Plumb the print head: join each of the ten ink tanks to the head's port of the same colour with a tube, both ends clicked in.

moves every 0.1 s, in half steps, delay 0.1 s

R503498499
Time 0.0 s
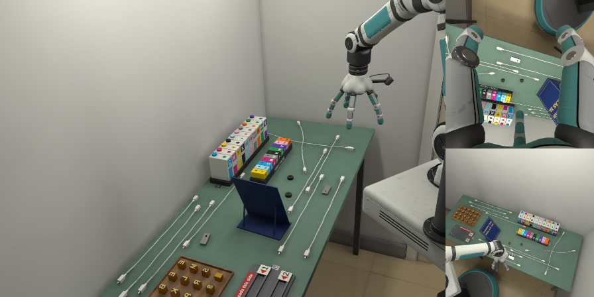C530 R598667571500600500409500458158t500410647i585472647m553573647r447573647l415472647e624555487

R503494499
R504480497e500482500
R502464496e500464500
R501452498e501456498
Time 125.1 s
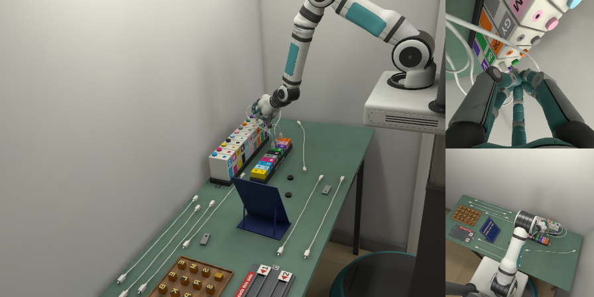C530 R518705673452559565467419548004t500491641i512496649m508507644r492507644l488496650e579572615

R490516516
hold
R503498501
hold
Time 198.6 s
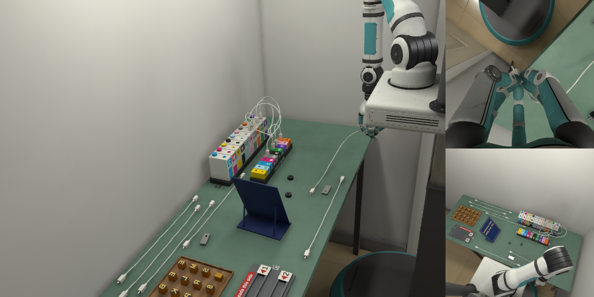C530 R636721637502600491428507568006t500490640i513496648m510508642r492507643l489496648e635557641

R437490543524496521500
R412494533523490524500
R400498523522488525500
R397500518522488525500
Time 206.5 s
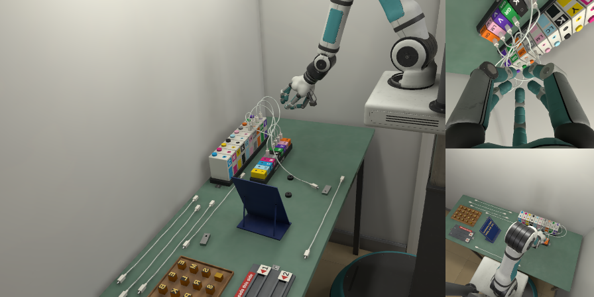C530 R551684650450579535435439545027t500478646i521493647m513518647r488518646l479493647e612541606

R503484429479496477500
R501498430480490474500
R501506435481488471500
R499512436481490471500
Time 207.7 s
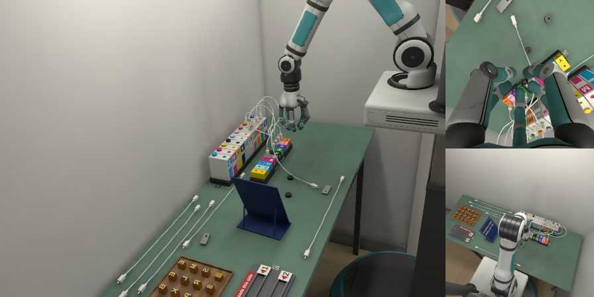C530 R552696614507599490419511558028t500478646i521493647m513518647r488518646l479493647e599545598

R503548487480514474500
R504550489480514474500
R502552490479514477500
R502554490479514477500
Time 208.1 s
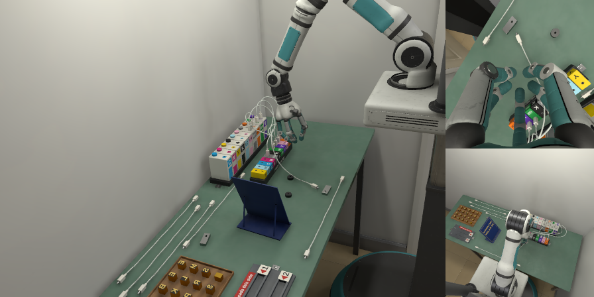C530 R552707611525593474431536562028t500478646i521493647m513518647r488518646l479493647e585558605

R504554489479514477500
R504558487479514477500
R506562486479512477500
R511564486486508485500
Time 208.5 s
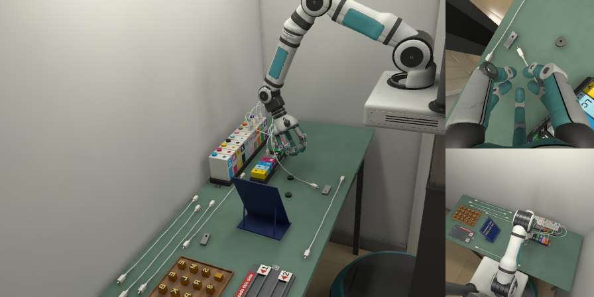C530 R553720607538582456446558561028t500478646i521493647m513518647r488518646l479493647e575576612

R512558485493504495500
R509534491
hold
R503498501
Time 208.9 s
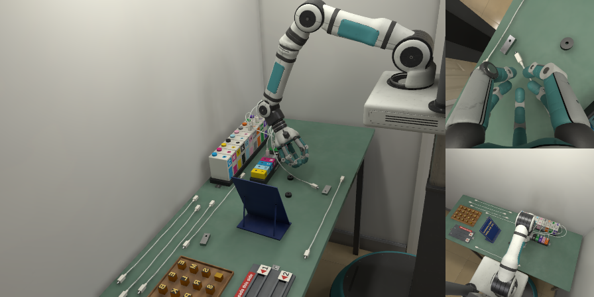C530 R554730604541577451451564559028t500478646i521493647m513518647r488518646l479493647e570590615

hold
R504500498
R515516486500502500500
R529534472500504500500
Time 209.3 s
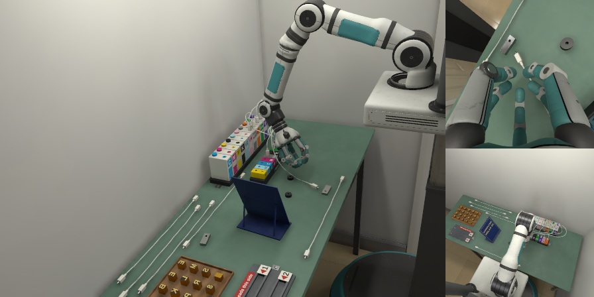C530 R555730604540577451451563560028t500478646i521493647m513518647r488518646l479493647e570589615

R534540465
R534540465500502500500
R536540464500504500500
R532540466
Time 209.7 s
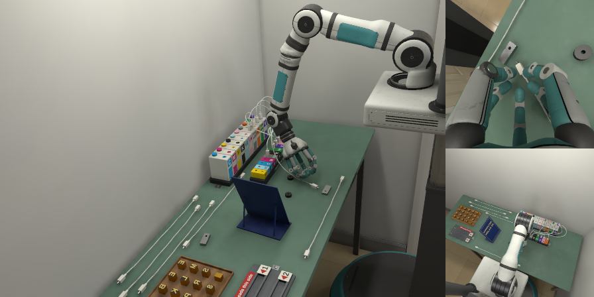C530 R562739596540577450453564561028t500478646i521493647m513518647r488518646l479493647e567594614

R522542478
R509542491501502502500
R504534498
R506530499
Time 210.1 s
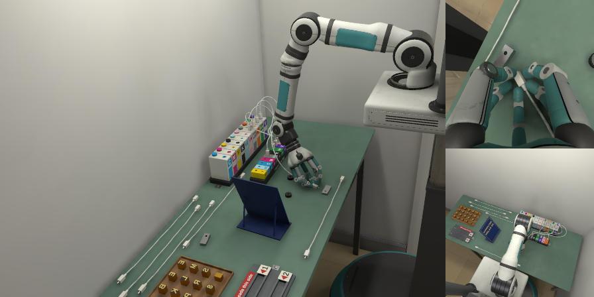C530 R565748592538578450453563562020t500478646i521493647m512511643r488511643l479493647e565600613

R507526496m503510505r498510505
R508524494t500501501i498501500m501511506r499512506l502500500
Rt500504501i495502500m498509506r502509506l505501500
Rt500505500m498509506r502509506l505502500
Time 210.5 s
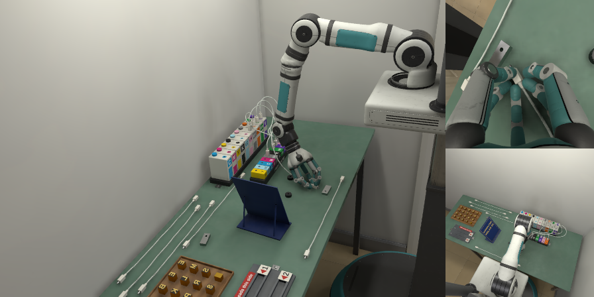C530 R564749593537579451453562563014t500478647i520493647m511503641r488503641l479493647e565602614

Rt500500499i494502500m497508506r503509506l506502500
Ri494503499m500512505r501512505l507503499
Ri493504499l507504499
Ri493505499l508505499
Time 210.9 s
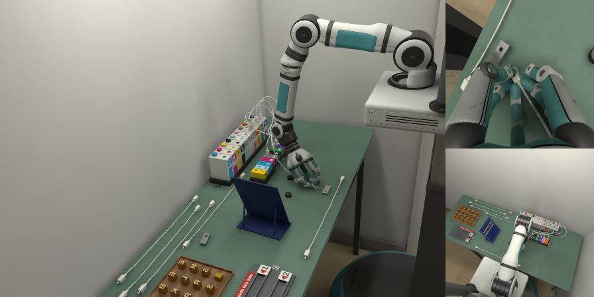C530 R564750593538578450453563562012t500477647i517492648m509502642r490502642l483492648e565602614

Ri493505498m501512505l508505498
Ri492505498l509506498
Ri491506498l510507498
Rl510507499
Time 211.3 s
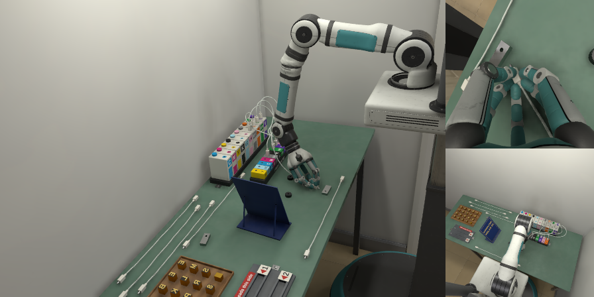C530 R564749593538578450453562562012t500478646i514492649m509503641r490503641l486491650e565602614

R512520492i490507499m500510505r500511505l506507496
Rt500505498i488508492m496504501r504505501l513509491
Rt500510495i481510486m492498497r508499497l520512485
Rt500514493i476513480m489494493r512494493l527514481
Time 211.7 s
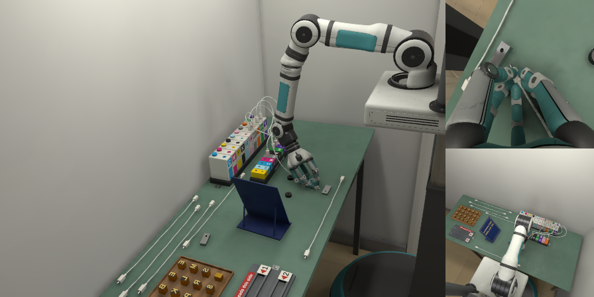C530 R564749593538578450453563562010t500481645i512491650m509503642r490503641l487491650e565602614

Ri476513482r511495494
R510518493
R510506493t500510495
R510490493
R510468493
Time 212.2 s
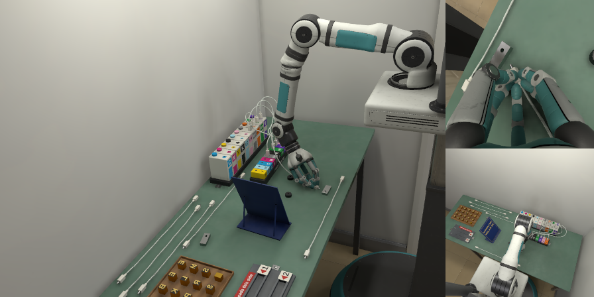C530 R565749593538578450453563562007t500485643i512493649m509504642r491504642l488492650e565602614

R505444497
R503434501
R501440502
R503464501
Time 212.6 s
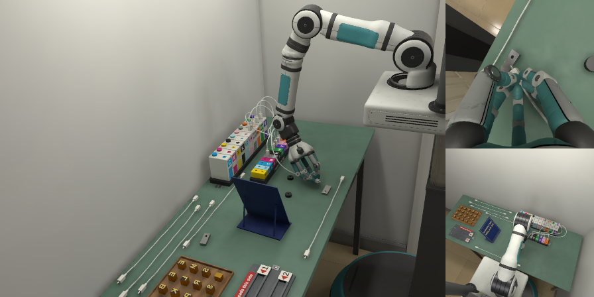C530 R565739592538578450453563562005t500489641i512495649m509506643r492506643l489495649e567592612

R503488501
hold
hold
R502472504
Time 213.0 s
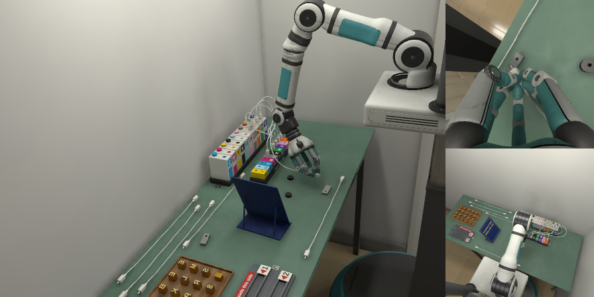C530 R565735592538577450453563562005t500489641i512495649m509506643r492506643l489495649e568588612

R501442506502500504500
R498422510509502513500
R499416512513504522500
R500418513517504525500
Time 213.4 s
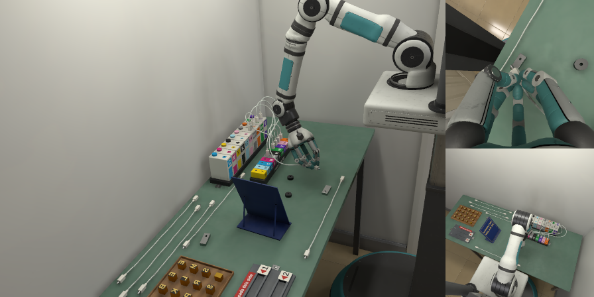C530 R565724593534581452451559564005t500489641i512495649m509506643r492506643l488495649e573577610

R500424513519504524500
R497428513517504525500
R496434515518504527500
R495440521520506526500
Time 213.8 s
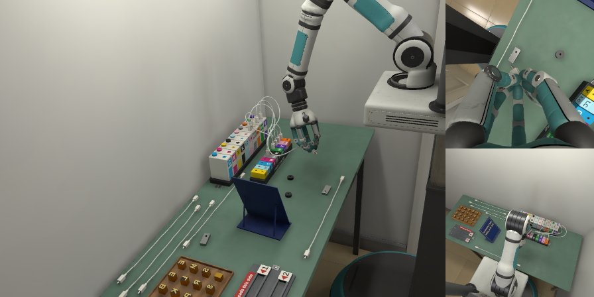C530 R563707596516592463443539573005t500489641i512495649m509506643r492506643l488495649e588555604

R493446526519506524500
R490450530521506523500
R488454535521506523500
R486460538521506523500
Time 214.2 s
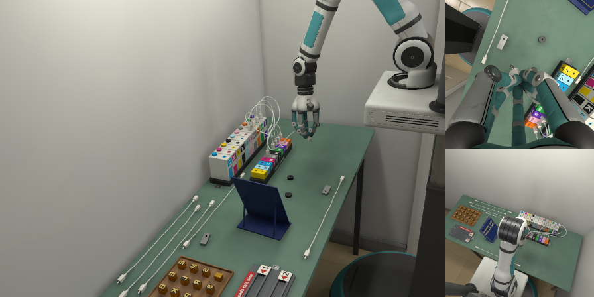C530 R561695602496597477442516580005t500489641i512495649m509506643r492506643l488495649e604542597

R484466544522508522500
R482470549524508521500
R480474553523508520500
R475478557525510519500
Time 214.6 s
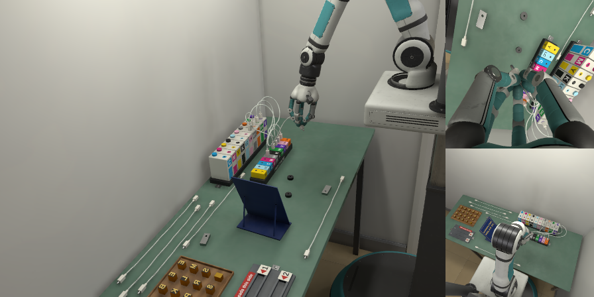C530 R557688611480598492445495583005t500490641i512495649m509506643r492506643l488495649e614537594

R473484563527510518500
R466488566529508517500
R459490570530508516500
R451494567530506516500
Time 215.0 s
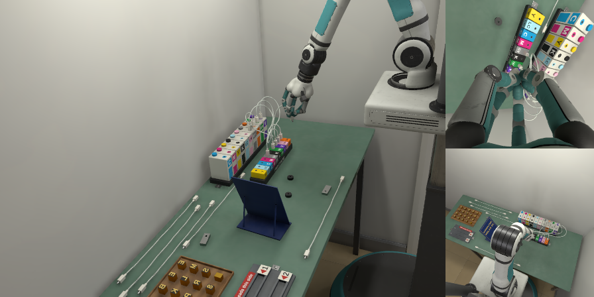C530 R549683626465593516454469583005t500490641i512495649m509506643r492506643l488495649e615537594

R443500565532506515500
R432510556534502514500
R423518548533500512500
R417528535532498511500
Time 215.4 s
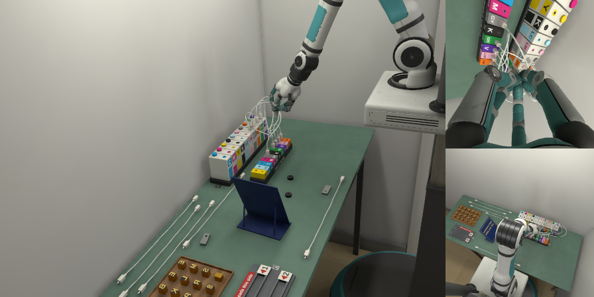C530 R535683641457581538462445574005t500490641i512495649m509506643r492506643l488495649e605542597

R416540529531498509500
R424558523530498505500
R437570521529500504500
R449574528525502505500
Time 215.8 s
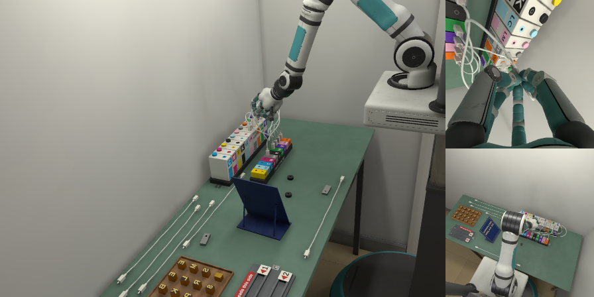C530 R517692649452568555464427558005t500490641i512495649m509506643r492506643l488495649e586556600

R460572536521504505500
R470556538513502503500
R478536531504500500500
R490518516
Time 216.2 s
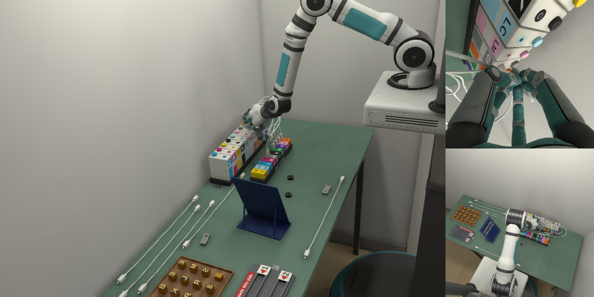C530 R508706656452558566467418548005t500490641i512495649m509506643r492506643l488495649e572575604

R500506504
hold
hold
hold
